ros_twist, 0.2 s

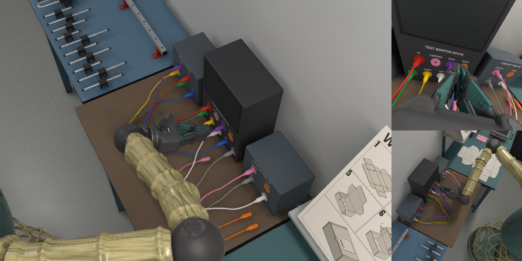R 775 -59 123, 93 -19 -31, -20 -98 0, 2. Camera 367 -743 1333, 27 48 -83, 87 -49 0

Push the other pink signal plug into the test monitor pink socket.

twist: {linear: {x: -0.045, y: -0.091, z: -0.131}, angular: {x: 0.01, y: 0.00, z: -0.22}}
gripper: {position: 0.006}
